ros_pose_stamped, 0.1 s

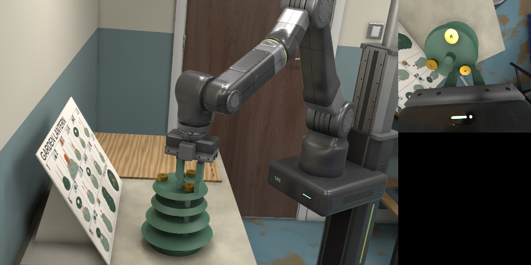R 647 108 995, 0 0 -100, -61 79 0, 31. Base. Camera 1223 917 1478, -56 -76 -34, -82 56 9
pose: {position: {x: 0.6474, y: 0.1081, z: 0.9948}, orientation: {x: 0.325, y: -0.946, z: 0.000, w: 0.001}}
gripper: {position: 0.0314}
base: {forward: 0.0000, left: 0.0000, turn_left: 0.000}

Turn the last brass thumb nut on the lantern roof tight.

pose: {position: {x: 0.6467, y: 0.1084, z: 0.9949}, orientation: {x: 0.529, y: -0.849, z: 0.000, w: 0.001}}
gripper: {position: 0.0373}
base: {forward: -0.0001, left: 0.0001, turn_left: 0.000}
